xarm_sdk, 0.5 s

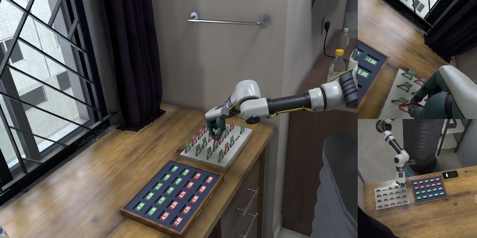R 399 -504 873, 6 -3 -100, 87 -49 7, 0, tips 15 38 124, 17 52 126, 6 43 66, -10 41 59, -22 40 54. Base. Camera 315 503 1531, 18 -85 -50, -98 -15 -9
arm.set_servo_cartesian([398.5, -504.0, 873.3, 175.9, -0.1, 60.5])
arm.set_gripper_position(0)
arm.move_thumb(15.3, 37.5, 124.1)
arm.move_index(16.9, 51.6, 125.7)
arm.move_middle(6.1, 43.4, 66.4)
arm.move_ring(-9.8, 40.6, 59.2)
arm.move_little(-21.7, 40.4, 53.9)
base.move(0.0, 0.0, 0.0)

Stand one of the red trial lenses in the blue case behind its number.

arm.set_servo_cartesian([463.8, -392.2, 869.9, 175.9, -0.2, 60.6])
arm.move_thumb(15.4, 42.7, 122.9)
arm.move_index(17.7, 45.8, 123.9)
arm.move_middle(6.1, 43.5, 66.2)
arm.move_ring(-10.0, 40.4, 59.7)
arm.move_little(-21.4, 40.4, 53.8)
